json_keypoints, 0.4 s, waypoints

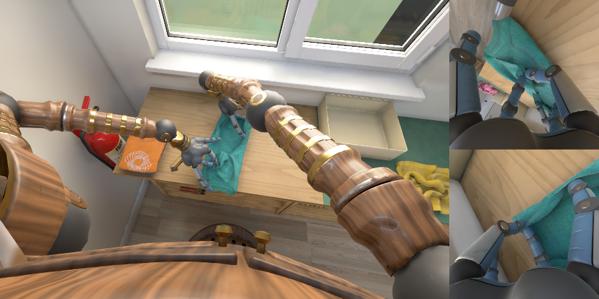R 740 3 876, -1 -64 -76, 0 76 -64, 0, tips 0 -9 180, 116 1 177, 0 9 179, -116 0 177. L 451 116 885, 0 -59 -81, 0 81 -59, 0, tips 0 17 177, 116 0 177, 0 -2 180, -129 0 171. Base. Camera 101 15 1705, 46 7 -88, 15 -99 0
{"right": {"points": [740.5, 80.5, 967.3, 739.6, -4.4, 882.0, 739.7, 10.9, 869.1], "thumb": [0.0, -9.5, 180.1], "index": [115.9, 0.5, 176.5], "middle": [-0.4, 8.8, 178.9], "ring": [-116.0, 0.0, 176.9]}, "left": {"points": [451.7, 186.1, 981.6, 451.4, 123.6, 878.6, 451.5, 107.5, 890.4], "thumb": [0.0, 16.6, 177.0], "index": [115.6, -0.1, 177.3], "middle": [-0.3, -2.2, 179.6], "ring": [-128.6, 0.1, 171.4]}, "base": [0.0, 0.0, 0.000]}

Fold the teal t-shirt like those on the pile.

{"right": {"points": [740.7, 80.0, 966.8, 740.5, -5.1, 881.5, 740.6, 10.2, 868.6], "thumb": [0.0, 19.5, 159.2], "index": [115.5, 0.4, 176.7], "middle": [-0.4, -28.7, 149.1], "ring": [-116.6, 0.0, 176.2]}, "left": {"points": [452.0, 186.2, 982.2, 451.7, 124.2, 878.9, 451.8, 108.0, 890.6], "thumb": [0.0, -5.7, 162.1], "index": [115.5, -0.1, 177.4], "middle": [-0.2, 34.7, 149.7], "ring": [-129.0, 0.1, 171.3]}, "base": [0.0, 0.1, 0.000]}
